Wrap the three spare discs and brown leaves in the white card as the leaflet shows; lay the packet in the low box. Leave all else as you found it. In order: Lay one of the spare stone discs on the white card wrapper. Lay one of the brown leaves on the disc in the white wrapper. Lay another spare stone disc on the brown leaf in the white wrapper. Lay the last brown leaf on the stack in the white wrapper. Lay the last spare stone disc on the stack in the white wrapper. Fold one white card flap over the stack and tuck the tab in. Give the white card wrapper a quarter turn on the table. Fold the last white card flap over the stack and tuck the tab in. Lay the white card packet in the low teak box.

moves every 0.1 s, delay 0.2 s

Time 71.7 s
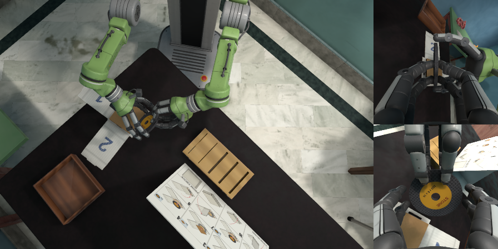C579 R463742297556568453490450414117t519433646i518566647m482566646r482434646e448720398 L473738299416550481447430547001t519509647i518492646m482491646r482509646e546714385

Rt500509500i500492500m500491500r500509500
Rt500512500i500488500m500488500r500512500
Rt500509500m500494500r500505500
Rt500497501i500500499m500498501
Rt500500501i500493501m500490501r500509501
Rt500506502i500486502m500483502r500516502
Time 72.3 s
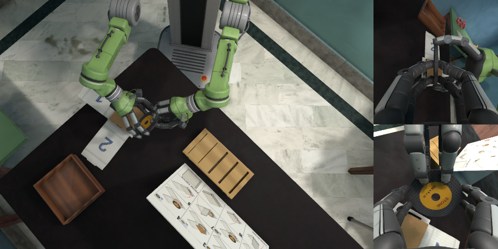C579 R463742297556568453490450414103t519440647i518559646m482559646r482441646e448720398 L473738299416550481447430547001t519509647i518492646m482491646r482509646e546714385

Rt500511502i500480502m500479501r500522502 Lt500487493m500512495
Ri500482501
Rr500522501
hold
Rr500521501
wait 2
Lt500493497i500510496m500506498r500493497
Lt501500500i500501500m500501500r500499500
Lt500501500i500499500m500499500r500501500
Lt500501500i500499500m500499500r500502500
Lt500502499i500498499m500498499
Lt500503500i500498500m500498500r500503500
Lt500506500i500493500m500492500r500507500
Lt500506500m500494500
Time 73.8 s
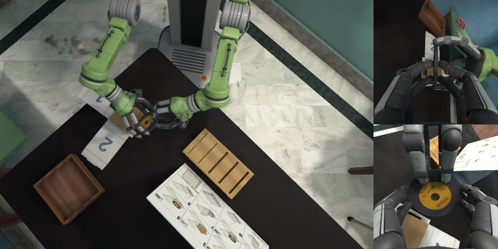C579 R463742297556568453490450414099t519441648i518557647m482557647r482441647e448720398 L473738299416550481447430547008t519512646i518488646m482488646r482511647e546714385

Lm500496500
hold
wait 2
L503498502
L508495503
L516490505
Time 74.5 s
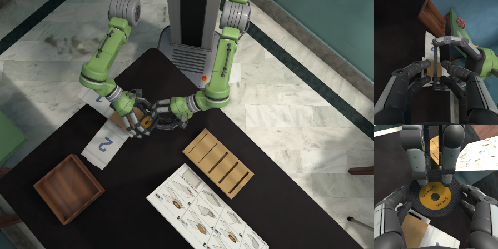C579 R463742297556568453490450414099t519441648i518556647m482557647r482441647e448720398 L473738299416550481447430547020t519518646i518482647m482482646r482518647e546714386

L523486507499501500500
R499500502500500501500 L523485507497503499500
R497501503502500503500 L517489505495506498500
R493503505505500506500 L509493503493510497500
R489505507507500509500 L502498501491512497500
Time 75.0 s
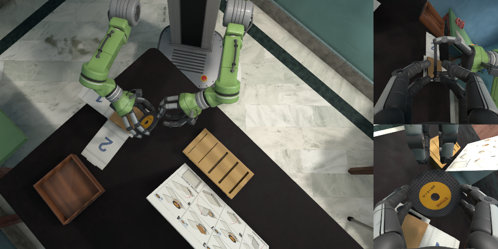C579 R463743297555569454490450414099t519441648i518556647m482557647r482441647e448720398 L483732301416550481448432551020t519518646i518482647m482482646r482518647e550712388

R486506508509500512500 L498500500489513496500
R485506508510500513500 L497501500489514496500
R485507509510500513500 L497499500489514496500
R485508510510500513500 L497500500488513496500
R485508510511500513500 L497500500488513496500
